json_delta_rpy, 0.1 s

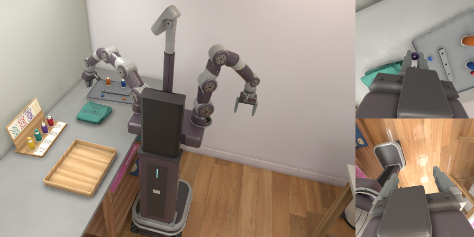R 169 -426 280, 0 0 -100, 0 -100 0, 94. L 334 691 126, 14 25 -96, 86 -51 -1, 19. Base. Camera -1284 -294 1316, 76 14 -63, 24 -97 7

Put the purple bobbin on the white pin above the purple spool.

{"left": {"position": {"x": -23.9, "y": 0.1, "z": 3.9}, "rotation": {"roll": -0.3, "pitch": 0.1, "yaw": 1.6}, "grip": 0.14}}
